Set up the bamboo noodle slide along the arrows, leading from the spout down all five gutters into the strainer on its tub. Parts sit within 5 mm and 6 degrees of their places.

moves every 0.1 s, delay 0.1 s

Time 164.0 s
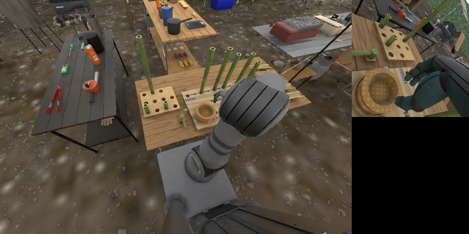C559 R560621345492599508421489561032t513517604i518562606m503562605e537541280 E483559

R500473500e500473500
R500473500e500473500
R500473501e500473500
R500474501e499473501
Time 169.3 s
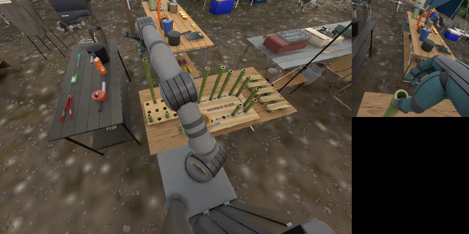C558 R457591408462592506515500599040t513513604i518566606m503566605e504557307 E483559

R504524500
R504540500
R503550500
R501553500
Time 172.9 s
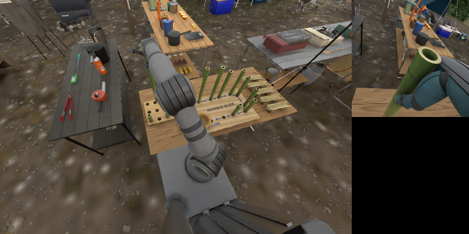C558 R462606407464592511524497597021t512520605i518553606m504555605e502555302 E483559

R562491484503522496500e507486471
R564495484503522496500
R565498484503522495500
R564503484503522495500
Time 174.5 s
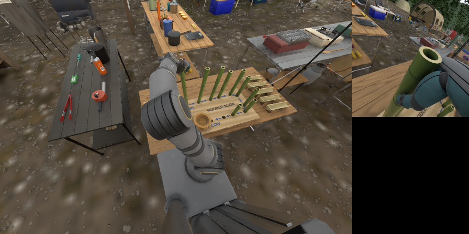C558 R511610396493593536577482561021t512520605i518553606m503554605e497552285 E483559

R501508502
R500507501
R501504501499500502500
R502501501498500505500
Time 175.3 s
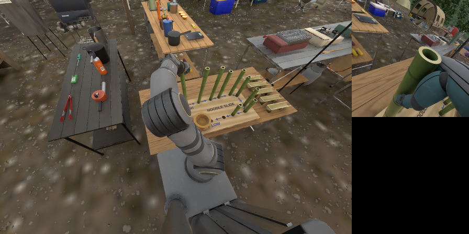C558 R511613396492594534578485561021t512520605i518553606m503554605e498552287 E483559

R526499508498500508500
R530499509497500509500
R530500509497500509500
R527501508498500507500
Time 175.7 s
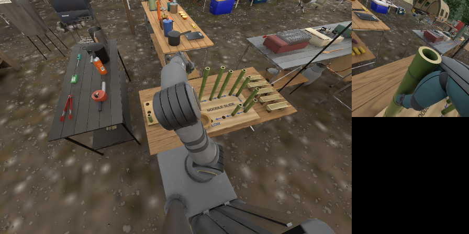C558 R518613399484593532578492562021t512520605i518553606m503554605e504549290 E483559

R518506505499500505500m501496499
R510510503
R503511501
R501509500
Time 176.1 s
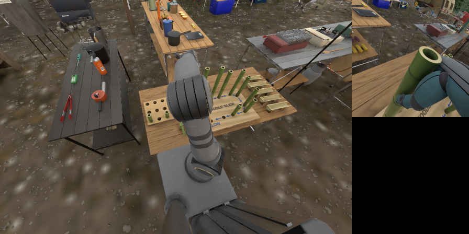C558 R524615400478593530579498562021t512520605i518553606m504555605e509548294 E483559

R500505500
hold
hold
hold
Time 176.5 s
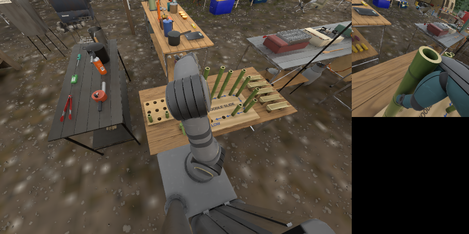C558 R524618400478593530579499562021t512520604i518553606m504555605e509549295 E483559

Rt502513497i499489496m500497499
Rt501505499i499496499m500499500
Rt500499500i500501500m500501500
Rt500499500i500501500
Rt500499500i500502500m500502500
Rt500498500i500502500m500503500
Rt500495500i500507500m500506500
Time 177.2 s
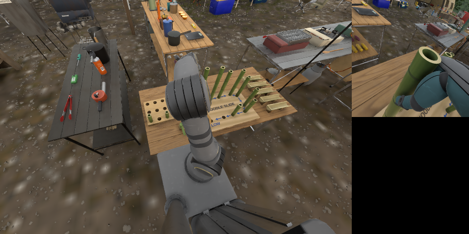C558 R524618400478593531579498562025t512518605i518555606m504556606e509549295 E483559

Rt501492500i500511500m500509500
Rt501495500i500509500
Rt500499500
Ri499501499
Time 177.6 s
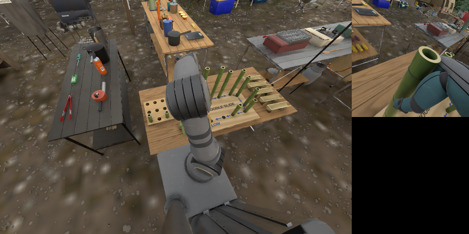C558 R524618400478593531579498562040t513512605i518565606m504564606e509549295 E483559

Rt500501500
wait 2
R502491499
R503480498
R502467498
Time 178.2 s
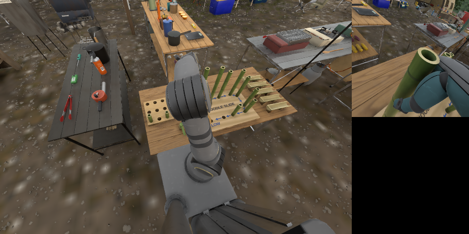C558 R525616400478593530579498562040t513513605i517566605m504566606e509548294 E483559

R502460498
R506460493499499500500
R510463487498497499500
R510467481498495498500
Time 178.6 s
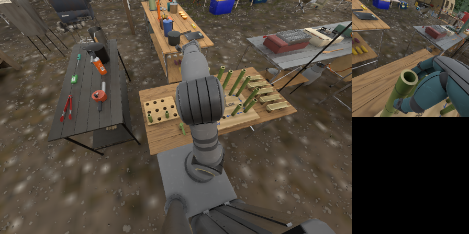C558 R526603399478593530578499562040t513513605i517566605m504566606e514546290 E483559

R505471479497493498500e562490481
R494477482497493498500e561495488
R483482486497492497500
R468490491497492497500
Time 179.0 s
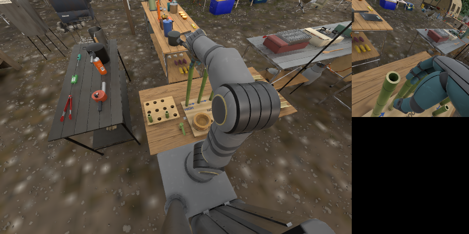C558 R526594392478594525573499568040t513513605i517566605m504566606e531542284 E483559

R456500494497491496500
R446513498496490496500
R442524500496490496500
R444532499496490496500
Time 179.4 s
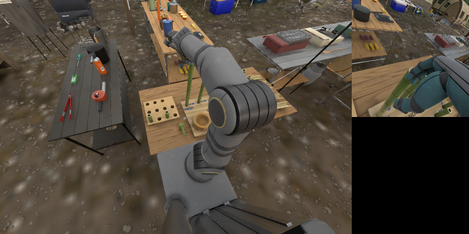C558 R514594390479596520567498575040t513513605i517566605m504566606e530542284 E483559

R450537495497490496500
R460539488497490497500
R468538482497491497500
R477532481498492498500
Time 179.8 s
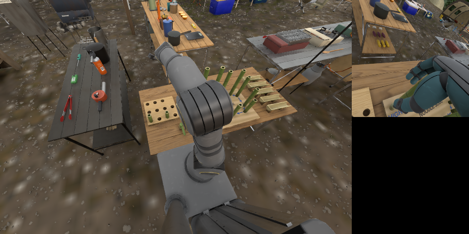C558 R495607387482597514556499583040t513513605i517566605m504566606e515544285 E483559

R484525484498494498500
R491515491
R496507496
hold
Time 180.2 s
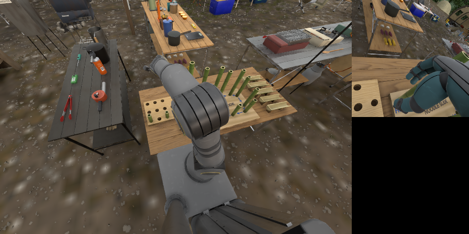C558 R490615382484598511551499586040t513513605i517566605m504566606e513545284 E483559

hold
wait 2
R501503501e497504499
R501509501e497510499
R500516500e498517499
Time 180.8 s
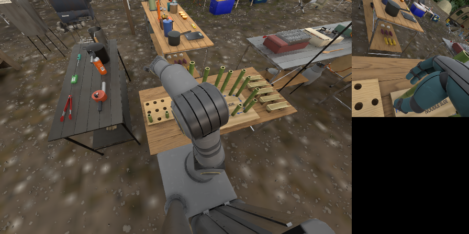C558 R489616382484598510551499586040t513513605i517566605m504566606e512545283 E483559

R500523500e499523499
R501529501e498526500
R501532501e497527501
R501528501e499526500
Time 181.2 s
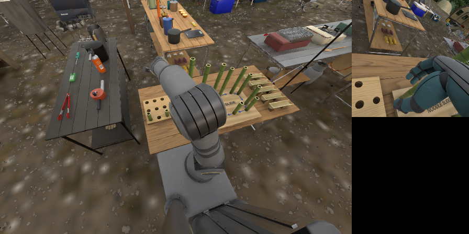C559 R490618382484598510551499586040t513513605i517566605m504566606e511547283 E483559

R500526501e500526500
R500525501e500526500
R500526501e500526500
R501526500e500526500
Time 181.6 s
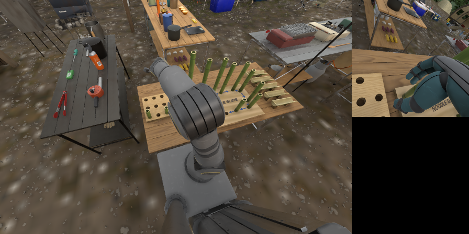C559 R486619374484598511552499585040t513513605i517566605m504566606e506548275 E483559

R501526500e500526500
R501526500e500526500
R500525501e500526500
R500525501e500526500
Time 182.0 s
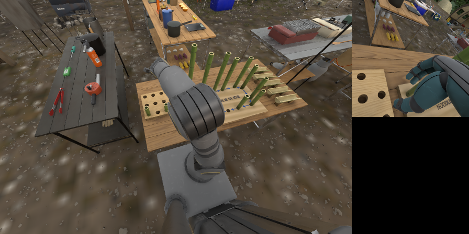C559 R487621379484598510551499586040t513513605i517566605m504566606e508549281 E483559

R501525501e501526500
R501526500e501526500
R501525500e501526499
R500521500e502526499
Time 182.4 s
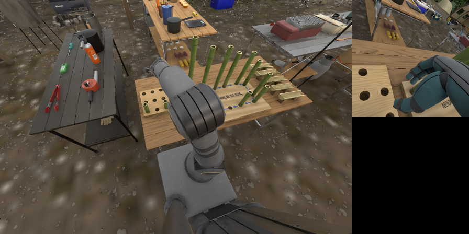C559 R487619380484598510551499586040t513513605i517566605m504566606e508548282 E483559

R500515501e503521499
hold
hold
hold
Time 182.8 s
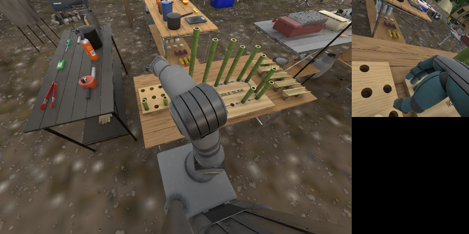C559 R489616381484598510551499586040t513513605i517566605m504566606e512546282 E483559

R500501499
R493502496499498499500
R484502492499496498500
R472503487498493497500
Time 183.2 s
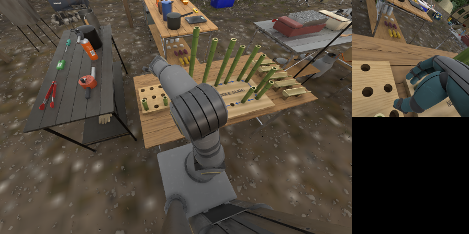C559 R488616380484598510550499587040t513513605i517566605m504566606e512545282 E483559

R462504482498490496500
R453505477497487495500
R448507474497486494500
R446510473497485493500
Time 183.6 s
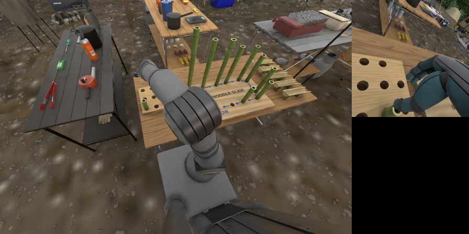C559 R475617373488599506539499592040t513513605i517566605m504566606e509546280 E483559

R448513474497485493500
R455516478497486493500
R465519482498487494500
R477520489498490495500
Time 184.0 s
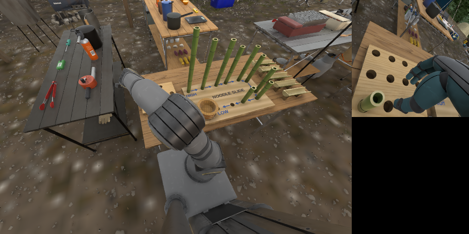C559 R458622364497600501523500597040t513513605i517566605m504566606e502549279 E483559

R488520494499493497500
R495514498
hold
hold
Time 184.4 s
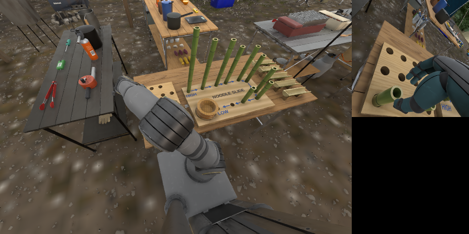C559 R453628362500600500515500599040t513513605i517566605m504566606e497551279 E483559

hold
hold
R501509501
R502520501
R502530501
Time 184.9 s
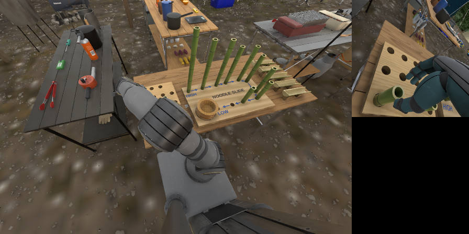C559 R453629362500600500515500599040t513513605i517566605m504566606e497551279 E483559

R501534501
R501531501
R501523501
R501513500
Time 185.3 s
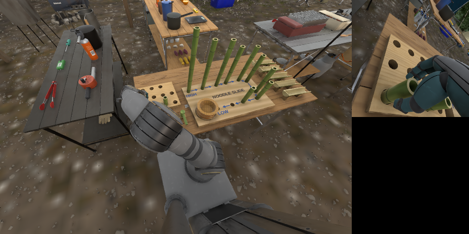C559 R454640362500600500515500599040t513513605i517566605m504566606e492555279 E483559

hold
hold
Rt500503500i500497500m500496500
Rt500505500i500495500m500494500
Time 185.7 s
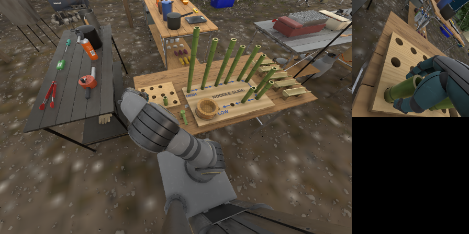C559 R454643362500600500515500599040t513513605i517566605m504566606e490556280 E483559

Rt500505500
Rt500505500i500495500m500494500
Rt500505500i500495500m500494500
Rt500505500m500494500
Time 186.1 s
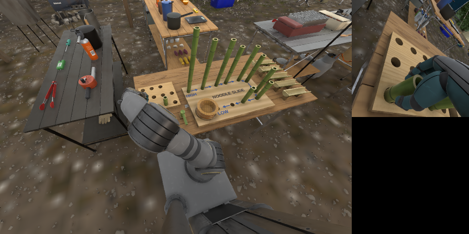C559 R454643362500600500515500599028t513518605i517560605m504559606e490556280 E483559

Rt500505500i500495500m500494500
Rt500500499i500495500m500499499
Rt500504499i500499500m500498499
Rt501511497i500496498m500496498
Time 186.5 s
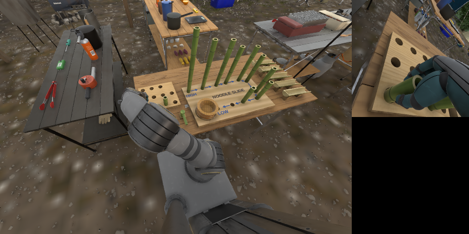C559 R454642362500600500515500599024t513519605i517556606m504555606e490556280 E483559

Rt501518495i500493497m500494498
Rt501518495i500491497
Rm500493498
Rt501516496
Ri499490498
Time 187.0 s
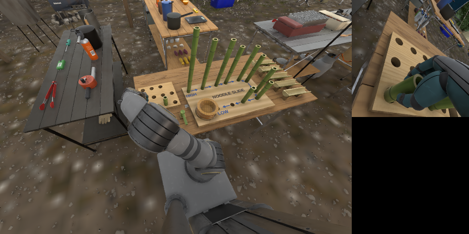C559 R454643362500600500515500599021t513522604i518556605m503555606e490556280 E483559

hold
hold
hold
R501491501
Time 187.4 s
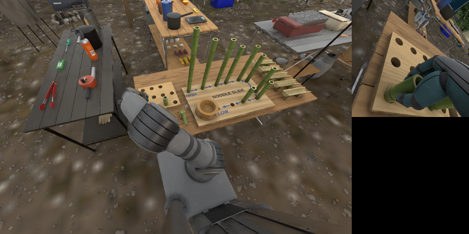C559 R454642362500600500515500599021t513522604i517556605m503555606e490556280 E483559

R501481501
R502472502500501500500
R504468504500503500500
R511470511501507500500
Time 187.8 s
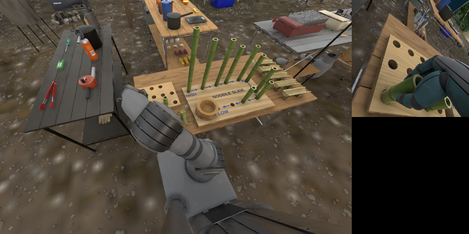C559 R454638362500600500515500599021t513522604i517556605m503555606e493554279 E483559

R520475519502511500500
R532482530503514500500
R542488538503516500500
R551493541503518500500
